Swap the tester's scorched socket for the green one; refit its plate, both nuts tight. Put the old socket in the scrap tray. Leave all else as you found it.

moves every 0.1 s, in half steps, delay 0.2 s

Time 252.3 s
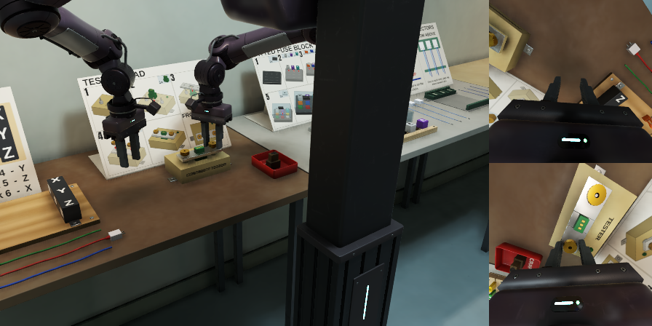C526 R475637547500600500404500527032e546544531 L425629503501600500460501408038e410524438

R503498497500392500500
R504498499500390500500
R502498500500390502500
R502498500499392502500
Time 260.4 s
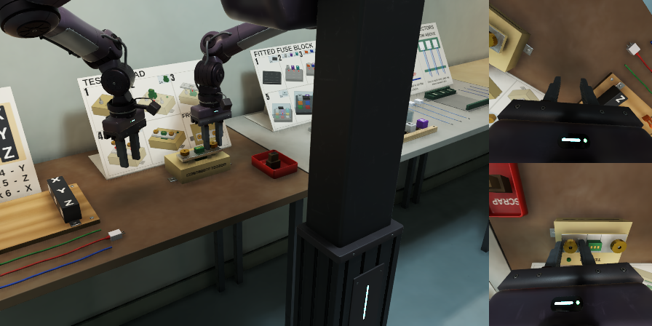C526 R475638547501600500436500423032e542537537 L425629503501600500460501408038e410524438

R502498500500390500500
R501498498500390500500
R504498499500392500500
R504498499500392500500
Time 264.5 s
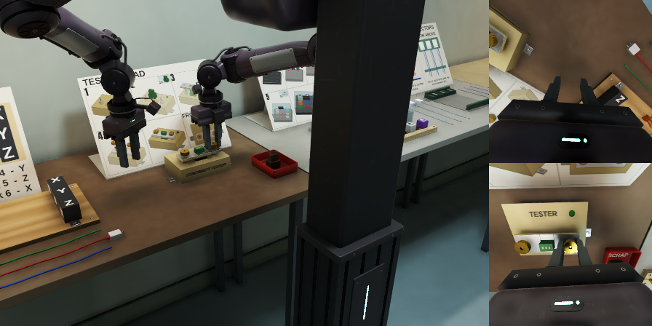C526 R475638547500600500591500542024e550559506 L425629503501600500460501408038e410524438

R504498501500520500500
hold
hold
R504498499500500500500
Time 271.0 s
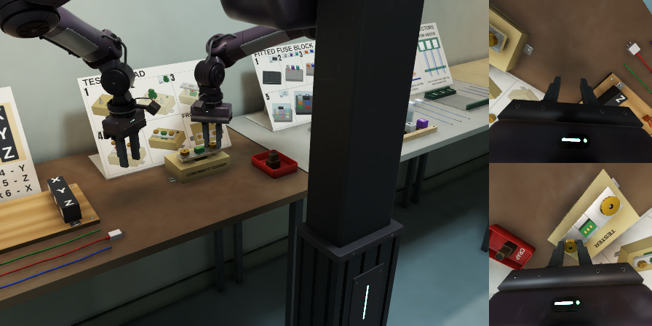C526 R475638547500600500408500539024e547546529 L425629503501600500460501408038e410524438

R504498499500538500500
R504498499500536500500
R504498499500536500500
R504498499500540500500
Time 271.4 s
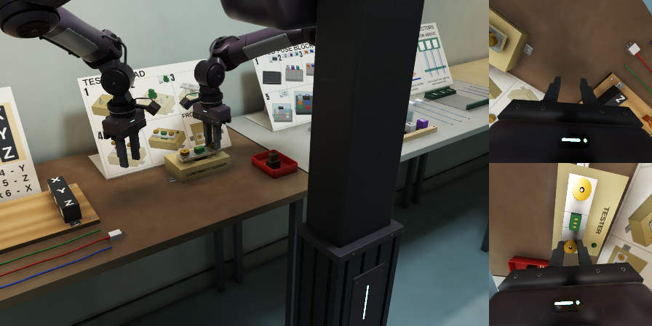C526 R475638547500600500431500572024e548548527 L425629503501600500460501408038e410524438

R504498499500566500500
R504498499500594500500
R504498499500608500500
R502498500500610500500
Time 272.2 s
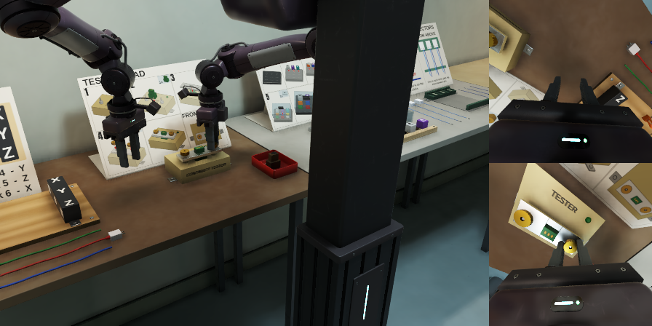C526 R475638547500600500548500588024e550556513 L425628503501600500460501408038e410524438

R502498500500490500500
hold
hold
hold
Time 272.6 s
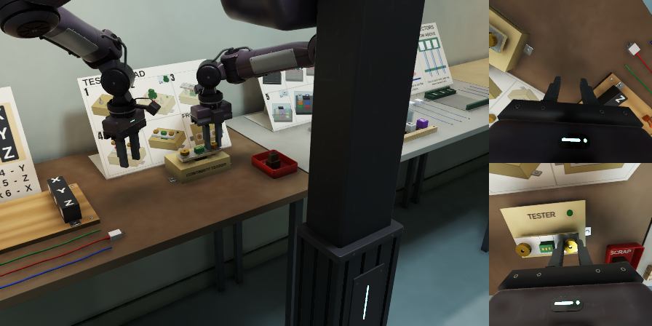C526 R475638547500600501571499570025e550557510 L425628503501600500460501408038e410524439

hold
R504498499500528500500
R504498499500558500500
R504498499500570502500
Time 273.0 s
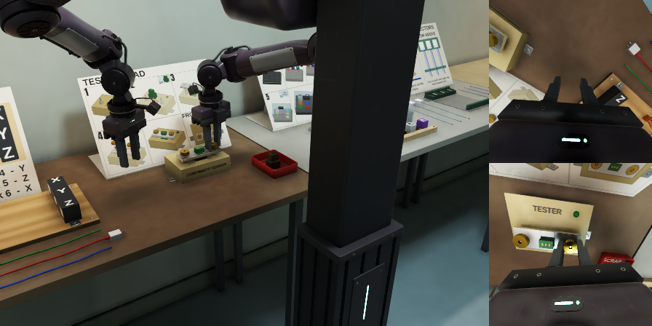C526 R475638547500600500571500570025e550557510 L425629503501600500460501408038e410524438

R502498500500570502500
R502498500500570500500
R502498500500570500500
R504498499500570500500
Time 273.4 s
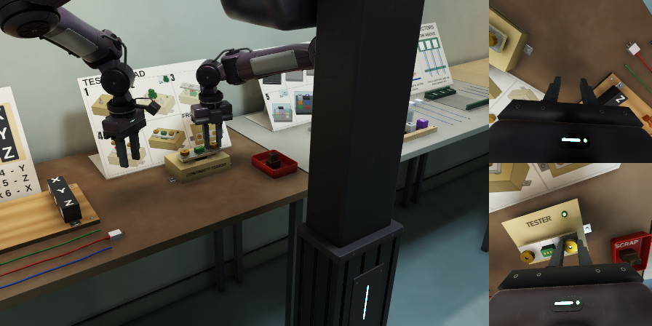C526 R475638547500600500596500526025e550559504 L425629503501600500460501408038e410524438

R504500499502566501500
R504500499502540500500
R503500497500514500500
hold
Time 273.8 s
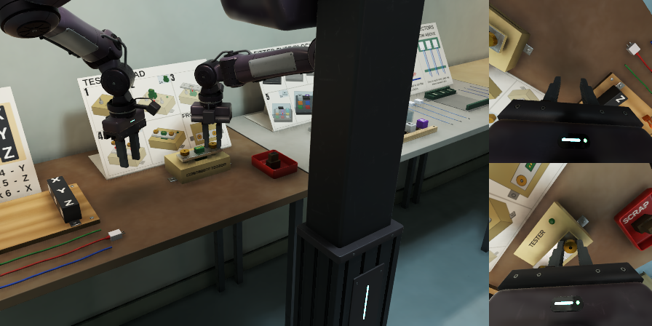C526 R475638547500600501598500478024e550560501 L425629503501600500460501408038e410524438

hold
R504500499500502500514
hold
hold
hold
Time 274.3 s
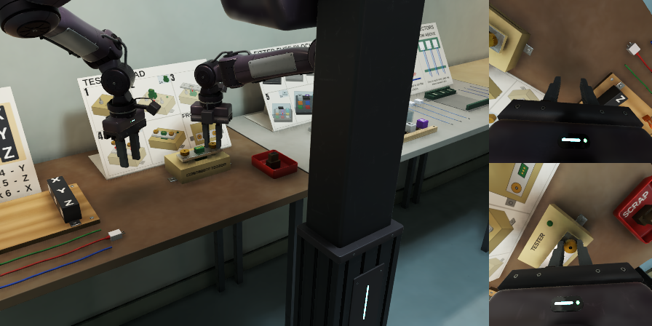C526 R475638547500600501597500476024e550560501 L425629503501600500460501408038e410524438

R502498500
hold
R502494500
R502480500
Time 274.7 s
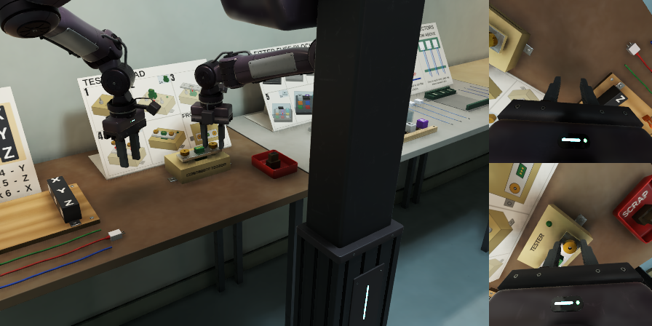C526 R475638547500600500597500475038e550560501 L425629503501600500460501408038e410524438

R506466500500496500500
R529460509500484500500
R557464521500470500500
R577478528500458500500
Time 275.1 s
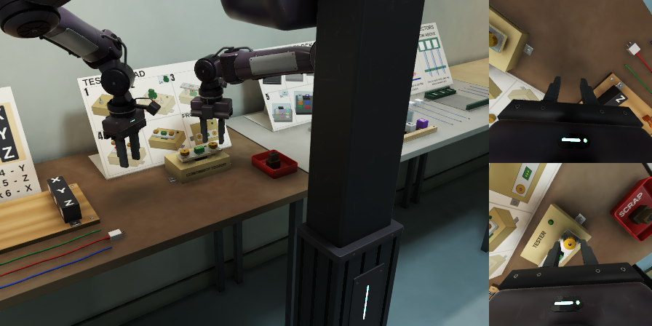C526 R477632548500600501598500480038e552561499 L425629503501600500460501408038e410524438

R589492533500450500500
R591498535498446500500
R591498535498446500500
R589496535500448500500e528502503
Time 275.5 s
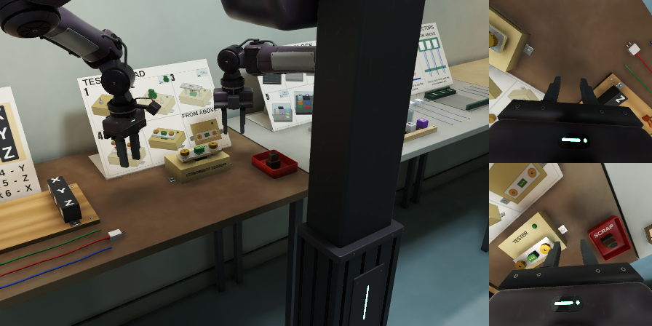C526 R495629555500600500599500517038e562563496 L425628503501600500460501408038e410524438

R585496532500452500500
R568498524500464500500
R547500515500476500500
R522498507500486498500
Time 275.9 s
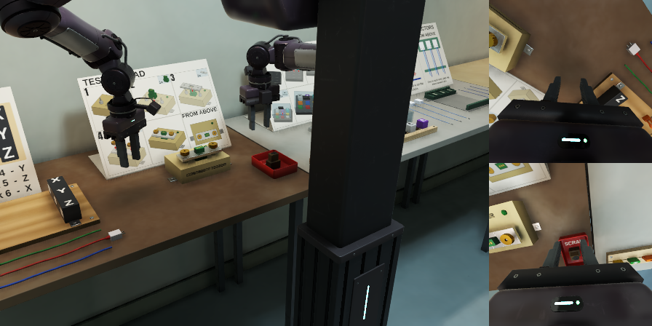C526 R512629562499600500587501550038e567563495 L425629503501600500460501408038e410524438

R506498500
hold
hold
hold
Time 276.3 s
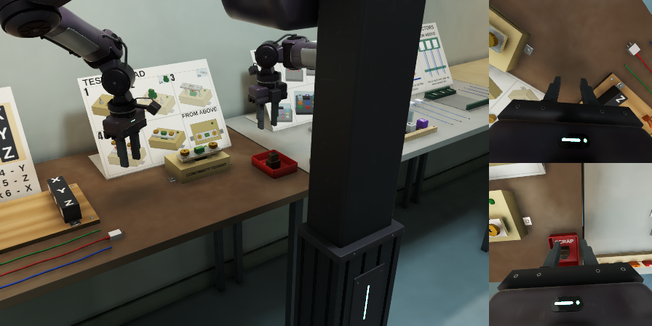C526 R515628563500600500583500555038e568563496 L425629503501600500460501408038e410524438

hold
hold
hold
hold
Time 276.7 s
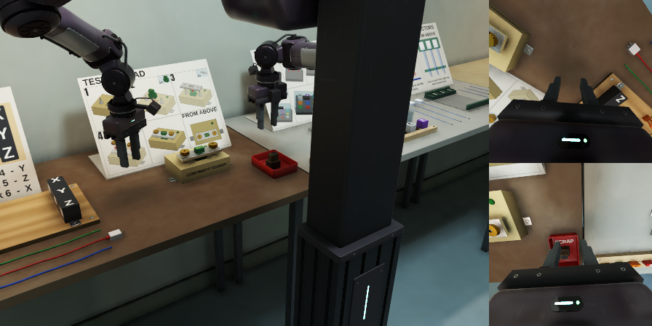C526 R515628563500600500584500555038e568563496 L425628503501600500460501408038e410524438

hold
hold
hold
hold
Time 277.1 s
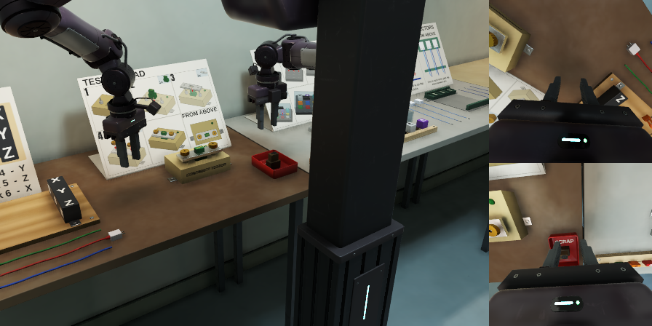C526 R515628563500600500584500555038e568563496 L425629503501600500460501408038e410524438

done
